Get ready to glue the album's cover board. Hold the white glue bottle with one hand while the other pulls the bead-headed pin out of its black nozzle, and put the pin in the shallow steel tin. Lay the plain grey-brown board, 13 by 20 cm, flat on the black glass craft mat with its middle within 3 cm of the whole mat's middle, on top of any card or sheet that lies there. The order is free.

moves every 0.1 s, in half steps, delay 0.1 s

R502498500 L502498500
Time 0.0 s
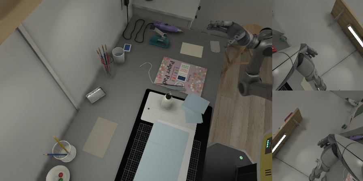C561 R587652398407487465465497594104t509490633i525612635m507613635r489613631e663743385 L502676234469489594594511533104t509510633i525388635m506387635r489387631e597744166

Li499500500m500502500
Li497500500m499521498r500511501
Li494500500m499547484r499545493
Li493500500m500559458r499564468
Lm501543454r500555443
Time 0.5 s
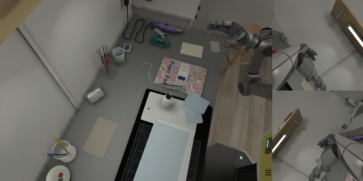C561 R586652398407487465465497594104t509490633i525612635m507613635r489613631e663743385 L502676234468489594594511533083t509510633i519388635m505434619r488431624e597744166

Li497500500m501519466r501526448
Lr501505472
Lm500502493r501500492
Lm500500495r501500498
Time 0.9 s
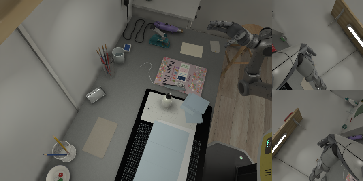C561 R586652398407487465465497594104t509490633i525612635m507613635r489613631e663743385 L502676234468489594594511533073t509510633i516388634m506453584r489457573e597744166

L494506511496502501500
L478518532488508500500r500500499
L463530552481512497500
L453538566475514496500
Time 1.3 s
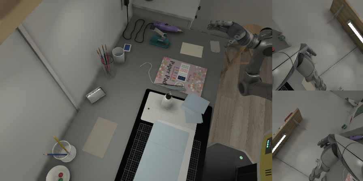C561 R587652398407487465465497594104t509490633i525612635m507613635r489613631e663743385 L498680240473496596595512527074t509510633i516388634m506453581r489457572e591742165

L448542574473516496500
L447546579471516496500e417472512
L447546579469516497500e414470521
L445546581469516495500e411466527
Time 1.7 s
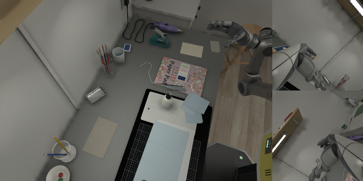C561 R586652398407488465465497594104t509490633i525612635m507613635r489613631e663743385 L487691257485516598598514513074t509510633i516388634m506453581r489457571e575736167

L443546581469516495500e412462531
L444546583469516497500e413462541
L445546581469516497500e414462549
L445546581469516497500e416462557
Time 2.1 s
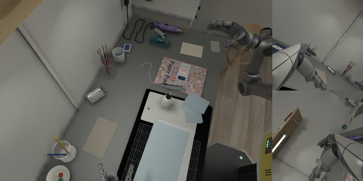C561 R586652398407488465465497594104t509490633i525612635m507613635r489613631e663743385 L475702274498537593599512497074t509510633i516388634m506453581r489457571e557729175

L444546583469516495500e419458565
L444546583469516495500e422456574
L446544583469516497500e426454584
L446546585469516497500e431454591
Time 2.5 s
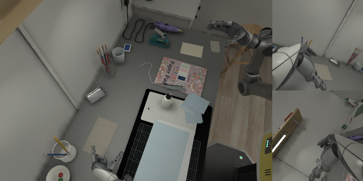C561 R586652398407488465465497594104t509490633i525612635m507613635r489613631e663743385 L463713292511556582598506482074t509510633i516388634m506453581r489457571e540720190

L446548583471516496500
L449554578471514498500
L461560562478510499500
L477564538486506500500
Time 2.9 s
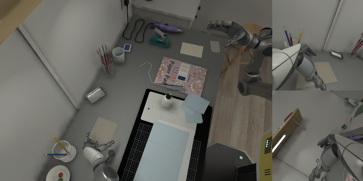C561 R586652398407488465465497594104t509490633i525612635m507613635r489613631e663743385 L453725307522570568596499471074t509510633i516388634m506453581r489457571e530711209

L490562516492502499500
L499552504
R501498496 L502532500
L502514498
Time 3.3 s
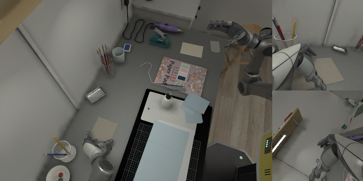C561 R587652398407487465465497594104t509490633i525612635m507613635r489613631e663743385 L452736309523572566595497470074t509510633i516388634m506453581r489457571e530713214

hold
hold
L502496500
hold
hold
